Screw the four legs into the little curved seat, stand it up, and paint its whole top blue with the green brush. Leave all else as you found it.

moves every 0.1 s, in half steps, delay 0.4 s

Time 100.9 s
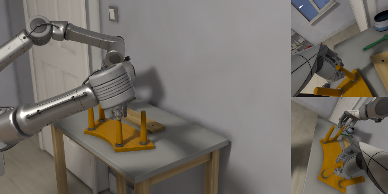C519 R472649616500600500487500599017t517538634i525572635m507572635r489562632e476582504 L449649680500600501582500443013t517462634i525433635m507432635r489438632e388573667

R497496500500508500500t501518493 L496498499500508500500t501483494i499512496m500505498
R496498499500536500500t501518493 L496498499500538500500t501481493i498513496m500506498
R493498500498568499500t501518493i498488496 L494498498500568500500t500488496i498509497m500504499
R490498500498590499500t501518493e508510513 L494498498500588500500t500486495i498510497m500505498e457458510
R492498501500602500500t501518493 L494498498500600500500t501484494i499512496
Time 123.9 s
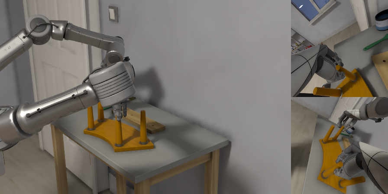C519 R472650617500600500487500599015t516537635i525570636m506567636r489564631e476581505 L448650681500600500582500443017t516463634i525431636m507429635r489437631e388572667

R494498498500578500500t502525490i498486495m500490496e504510501 L494498498500582500500t502477491i498514495m500506498
R493498500500594500500t503528488i498483494m499489495e513520520 L494498498500598500500t502474489i498516494m499507497
R492498501500604500500t503531486i498481493m499487495 L493498500500608500500t503471487i498518493m499508497e433456525
R493498502501610498500t504534484i497479492m499486494 L492498501498614499500t503468484i497520492m500509496
R494498505500610497500t504534483m500487494 L492496501498614499500t503468484
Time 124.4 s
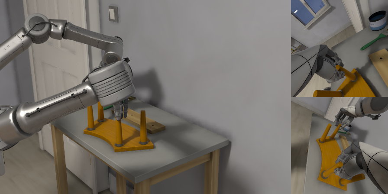C519 R472650616500600500502500600012t517539634i525568635m507565636r489561631e476580505 L448650681500600500572500431013t517461633i525433635m507431635r489437631e386570668

R494498505498610499500t504533483e490466613 L490498503498614499500t503468484i497520492m500510496e407496563
R495498504497610500500t503533483e479462620 L492498504498616499500t503468484e404512570
R495498504497610500500t503533483e465456622 L493498502498616499500t503468484e402532576
R496498505497610500500t503533483i497478491e459460617 L495498504498614499500t503468484
R498498503498604499500t503533483 L495498504498608499500t503468484
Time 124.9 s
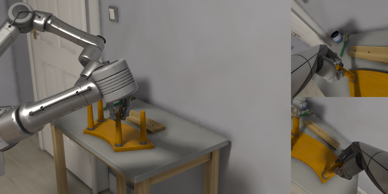C519 R471650617500600501580500560010t517540634i525568635m505564636r489561631e478581516 L447650680499600500487500401011t517460633i524433635m506432635r489437631e368561676

R499498502497598500500t503530486i497481493m500489495e463482592 L498498503498602499500t502471487i498519493m500509497e434598580
R500498500497570500500t501514495i498492498m500495498 L498498503500574497500t501487495i499509497m501504498
R500498500497534500500t500501500i499501500m500501500e482490534 L496496505497536498500t500502500i500499500m501501499
R501498496t500499500r500501500 Li499499500r500499500
Ri499501500m500502501 Lt499503501i499500500m501501500
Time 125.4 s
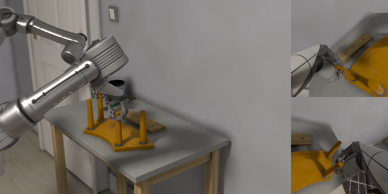C519 R470650618500600501595500470010t517540633i526567635m506565636r489561631e470571543 L446650681499600500410499457010t517459633i525433635m505431635r489437631e345569693

Rt500500499i499501500m500502500r500502500 L500498497500500500500t500502501i499500500r500498500
Rt500500499i499502500m500503500r500503500 Lt500503500i499498500m501500500r500497500
Rt499495500i500506500m500506500r500507500 Lt499507500i500494500m501496499r500493500
Rt498489500i500508500m500508500r500511500 Lt498511500i500491499m501491499r500489500
Rm500507500r500511500 L500492497t498510501i500493500m501492500
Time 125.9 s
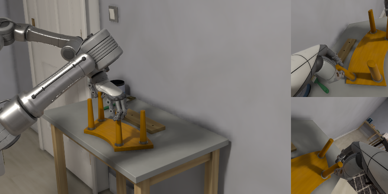C519 R471650618500600500582500442015t516536634i526569636m506566636r489562631e466568552 L446650681500600500401500489015t517461633i525431635m505428635r489436631e339579701

Ri499502500m501504500 L500480497i500498500m500497501
Ri499499500 L500464497i500502501m500502501r500499500
Rt500500501i500498500 L498452499t500499500i501500500m500500501
R498498496500472500500 L495446494500496500500t500499500i500503500m500503500r500502500
R498498496500432500500 L489448484500492500500i500502500m500501500
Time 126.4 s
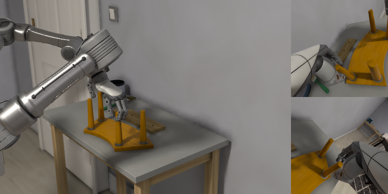C519 R470650618500600500582500442034t515526634i525578636m506575636r489575631e466568552 L446649682500600500401500489035t515472634i525422635m507420635r489424631e339579701

R499498494501404498500 L479454469500486500500t500493499i499505499m500503499
R500500493503396500500e536520407 L468464456500478500500t500499500i500501500m500503500
R500500493502394501500 L460474447500470500500t500502500
R499498494502394501500 L454480442502464501500m500502500
R499498494502394501500e525540391 L452482441502464501500t500502500
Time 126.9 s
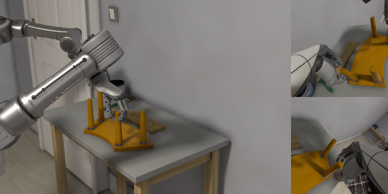C519 R470650618500600499595500469034t514526634i525576636m507576636r489576631e469570543 L444638680500600500401500485032t515472634i525425636m506423636r489425631e336574698

R501500496502396501500 L452484438500464500500
R501498496503424500500 L452484441499464502500
R500498497503464500500 L455484443500466503500e510454460
R498498499 L462488454500472503500e512460464
L471490465500478503500
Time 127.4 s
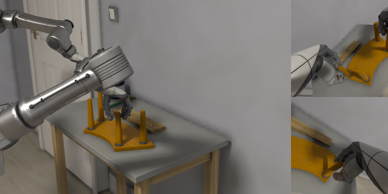C519 R470650617500600499587500550034t514526634i525576636m507576636r489576631e475575522 L435632668500600500408500461030t515473634i525426636m506426635r489426631e332564693

L483494480499488502500
L492498491500496500500
hold
hold
hold
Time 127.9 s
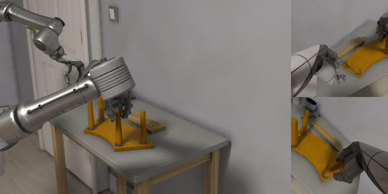C519 R471650617500600500565500576034t514526634i525576636m507576636r489576631e476579512 L424629655500600500423500437030t515473634i525426636m506426635r489426631e333553684

hold
L500498497
hold
R500498497 L498498496
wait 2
L498498499
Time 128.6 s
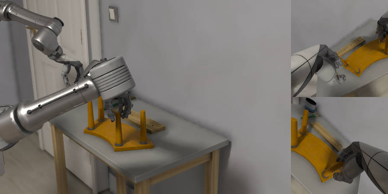C519 R471650617500600500565500576034t514526634i525576636m507576636r489576631e476579512 L424629655500600500423500436030t515473634i525426636m506426635r489426631e333553683

R497500500502500501500t500501500i500499500m500499500r500499500 Lt500503500i500497500m500497500r500497500
R500502500508500509500t501506499i499496499m500498499r500498500 L501498498501498498500t499506500i500494500m500494500r500494500
R501504498515500516500t500502500i500497500m500498500r500499500 L501498496504496495500t499508500i500492500m500492500r500492500
R505506496520500523500i500499500m500499500r500499500 L503500492505494494500
R507508498522500527500 L504500491507494490500
R507508498521500526500 L507500490508492489500
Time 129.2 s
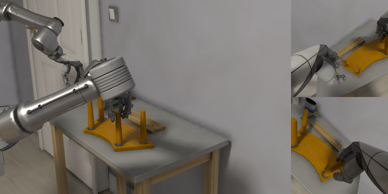C519 R471650617500600500565500576033t514526634i525576636m507575636r489576631e476579512 L424629654500600500423500436032t515473634i525425636m506425635r489425631e333553683

R504506498515500519500t500503500i500497500m500497500r500499500e502520471 L507500490508490486500
R501502498510500510500t501505500i500495500m500495500r500496501 L508500489509488484500
Rt501505500i500495500m500495500 L507500488512488484500
Rt501505500i500495500m500494500r500495500 L507502488512490484500
Rt501505500i500494500m500494500r500494500 L507502488511490486500
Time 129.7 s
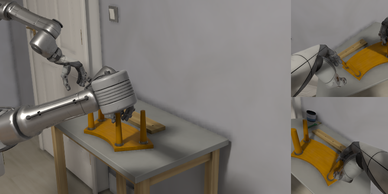C519 R471652617481597516565500576029t515528634i525573635m507574635r489574631e478587502 L426629653507600505426508433047t513481634i525417636m506418635r489417631e336550680

Rt501505500i500499500m500500499r500494500 L508502489509488484500e538482463
Rt500502499i499497499m500498499r500494500 L510500487509488484500
Rt501510496i499493497m500495498r500494500 L508502486512488484500
Rt502518494i498487496m500492498 L507502488512488484500
Rt502520493i498486496m499491497 L508502489511488486500
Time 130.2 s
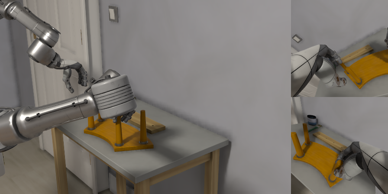C519 R472652618476595520565500576016t516535635i525567636m507567636r489568632e478588500 L429630651519597515435524428048t513481634i525417636m506418635r489417631e343546674

R497496500t501516495i498489497m499493498 L508502489509490484500
R496492502498500499500t501514495i499490496 L508502489510490483500
R495486506496500499500t501516494i498489496 L507504488512488484500
R494474511491500498500t501519493i498488496m500493497 L510502487511488486500
R494462518488500499500t502522492i498488496 L508502489511488486500
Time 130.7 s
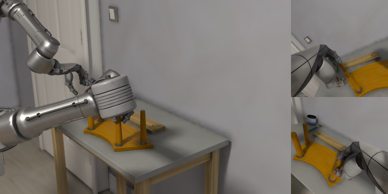C519 R472652617476595520565500576013t516537634i525566636m507567636r489560632e478588500 L432630648530592526448539424048t513481634i525417636m506418635r489417631e353542663

R493452525485500496500t502521492i498487495 L507502490509488484500
R493446530482500497500t501521492 L507504488510488483500
R493440535481500495500t501521492m500492496 L508504489510490483500
R491438538479500494500t501520493e479446574 L508504489511490486500
R490438543479500494500t501519493i498485495e475448579 L508502489511488486500
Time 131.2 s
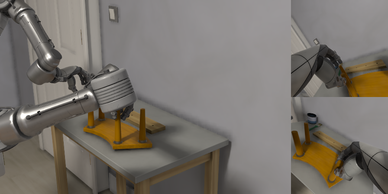C519 R471649619477596515565504576013t516537634i525566636m506566636r489560632e477584504 L436631646539584538461552424048t513481634i525417636m506418635r489417631e365542653

R489440544478500496500t501519493e474454581 L508502489512488484500e545516447
R489442544478500496500t500519493 L510504487510488483500e541512433
R489444547479500494500t500519493 L510504487509490484500e536510429
R489446547479500494500t500519493 L508502489509488484500e537518445
R489448552479500494500t500519493 L507502490511488486500e539530472
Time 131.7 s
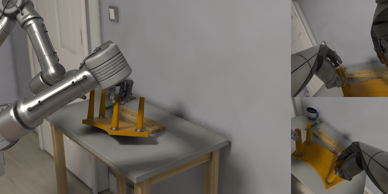C519 R470636627480598498565515574013t517538633i525567636m506566636r489560632e473571520 L439631643545574549477563426048t513481634i525417636m506418635r489417631e377545642

R487450553479500494500t500519493 L510506493510490487500e539534485
R489454554479498494500t500519493 L512508497508492489500e534532488
R489456554479498494500t500519493 L514508501506494489500e531530496
R489458554478500496500t500519493 L515510504504496491500e528532509
R488460556479500494500t499519493 L514512508504498495500e524532521
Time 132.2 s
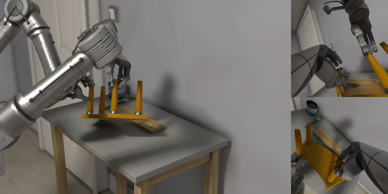C519 R468623638482596479566527570013t517538633i525567636m506566636r489560632e465563541 L442632641549563561494572431048t513481634i525417636m506418635r489417631e387549627

R489466552481500495500t499519493 L513514512e520528523
R490474540485500496500t499519493 L512512511e514522518
R491480526491500498500t499519493 L510510510
R494488511t499519493 L508506506
Rt499518493 L505502504
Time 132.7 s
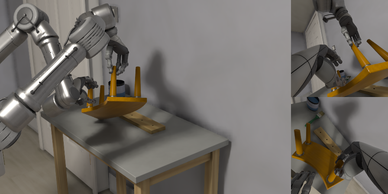C519 R466613652485591461567538564013t517538633i525567636m506567636r489560632e453561565 L446635641550556566503575434048t513481634i525417636m506417635r489417631e394557627

Rt499518493
Rt499518493
Rt498518494
Rt498518494
Rt498518494 L500500500t500499500i500501500r500502500
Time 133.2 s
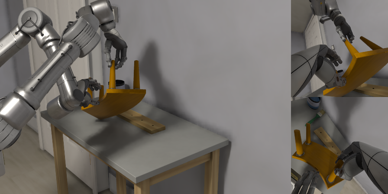C519 R465609658486588454567542561013t517538633i525567636m506567636r489560632e446564577 L449637644550555566503576435048t513481634i525417636m506417635r489417631e396560629

Rt498518493 L504508501500504497500t500494500i500503500m500502500
Rt498518493 L511516506501508496500t500498500
Rt498518493 L518524516502510497500t500496500i500503500r500502500
Rt498518493 L525530527501508498500t501487498i499508499m500505499r500507500
Rt498518494 L529532532t500499500i500502500m500502500r500502500
Rt497518494 L531530536t500500501i500503500m500504500r500503500
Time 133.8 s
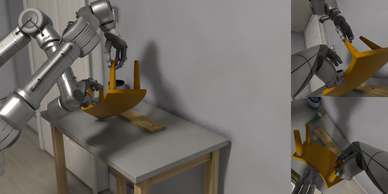C519 R465609658486588454567542561013t517538634i525567636m506567636r489560632e446563576 L450639644552555565503575434043t514478634i525419636m506419635r489419631e397561630

Rt497518494 L531528536t500501501i501502500m500504500r500504500
Rt497518493 L527528533i500503500m500505500r500504500
Rt497518493 L524524528t501487497i499507498m500503499
Rt497518493 L519520525t500501500i500499500m500500501r500502500
Rt497518493 L514514518t500500501i500501501m500502501r500503500
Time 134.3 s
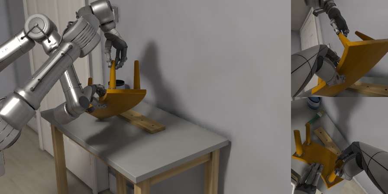C519 R465609658486588454567542561013t516538634i525567636m506567636r489560632e446563576 L458646652555554563501576435034t515474634i525425635m506423635r489423631e401568634

Rt497518494 L509510512t500500501i501501501m500504500r500505500
Rt497518494 L504502505i500504500m500506499r500505500
Rt497518494 Lt501495500i500506500m500506500r500505500
Rt496518493 Lr500505500
Rt496518493 Lt501496500i500505500m501500500r500505500
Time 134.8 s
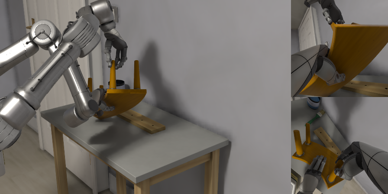C519 R465609658486588454567542561013t517538634i525567636m506567636r489560632e446563576 L464652659555554563501576435026t515470634i525428636m506428636r489429631e403573637

Rt496518493 Lt501490497i499506498m500503498r500502499
Rt496518493 Lt503474489i498515494m500508496r500505498
Rt496518493 Lt505461480i497522490m499512495r500507497
Rt496518493 Lt505460479i497524489m499512495
R496500499t497512496i499490497m500494498 Lt505460479m499512495
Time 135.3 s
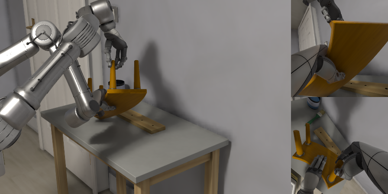C519 R465609657486588454567542561013t516538634i525567636m506567636r489560632e446563576 L464652659556554563501576435016t516465635i525434636m507433635r489435632e403573637

Rt499503499i500498499m500499499 Lt505460479
Rt500499500i500501500m500501500 Lt505459478
Rr500501500 Lt506459479
Rt500499500i500501500m500500499r500502500 Lt506458478
Rm500500499r500502500 Lt506458478i489521490m500510496
Rt500497500i500504500m500503500r500504500 Lt506457478m500509496
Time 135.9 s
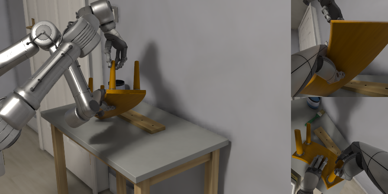C519 R465609657486588454567542561014t516537634i525567636m506567636r489560632e446563576 L464653659555554563501576435012t516464634i533437635m506436634r489435631e403573637

Rt499492500i500506500m500507500r500510500 Lt507457477i491522489
Rt498487500i500509500m500509500r500510499 Lt507457477
Rt498488500i500509500m500509500r500514500 Lt507457478i496522490
Rt499493500r500511500 Lt507457477
Rt500498500 Lt507457477
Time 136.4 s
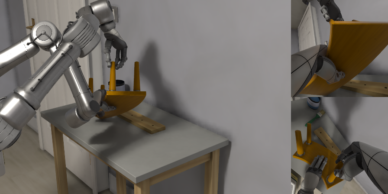C519 R465609658486588454567542561019t516534634i525570636m506570636r489563632e446563576 L464653659556554563501576435012t516465634i528437635m507436635r489436631e403573637

R500496497 Lt507457477i490521489
R506488495 Lt507456477i489520490
R514480491 Lt507456477
R522470487 Lt507457477
R531462479 Lt508456477
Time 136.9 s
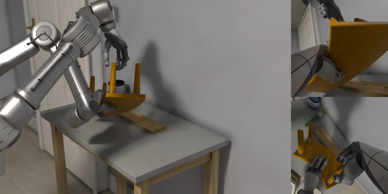C519 R465609658486588454567542561044t514521634i525581636m506581636r489580631e446563576 L464653659556554563501576435012t516466634i532440634m507436634r489435631e403573637

R535462467 Lt508456477i491522489
R536468449m501499499 L497488498t508456477
R534478428e532480439 L497472498495498496500t508456476i493522489
R532484411 L498450496490498493500t508456476i496522490m499508497
R531488400 L496418495484496488500t508456476i498521490
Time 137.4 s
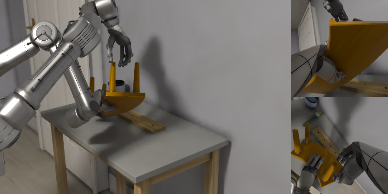C519 R470604655486588454567542561044t514521634i525581636m506581636r489581631e446563575 L464653659556554563501576435012t516466634i530439634m507437634r489436631e403573637

R529490396 L495400496479494484500t508456477i502519492
R530492397e531492406 L494396498476492482500t508457477i501521491r500501500
R529492399 L496406499475494481500t507458477i498524489m500508496
R529492399498500499500 L496424499475494481500t507457477i499522490
R529494399501500498500 L497440498473494479500t507457477i503521491r500503499
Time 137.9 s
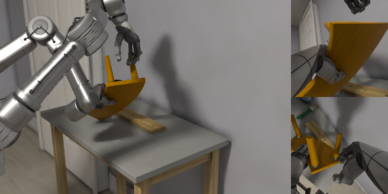C519 R480599637487588455567542561043t514521634i525581636m507580635r489581631e455558557 L464645659557555561505571430012t516465634i520436635m506438634r489440630e399567639

R530500397505502496500e519508399 L495454496472492481500t507458478m501507497r500503499
R531506396511504496500e513512390 L495458496473492482500t506457478i503523491
R529510396516506495500 L495462496475494481500t506458478i499523490
R527514398519508495500 L495464496473494479500t506458478r500506498
R529516396520508493500 L494466498473492479500t506458478
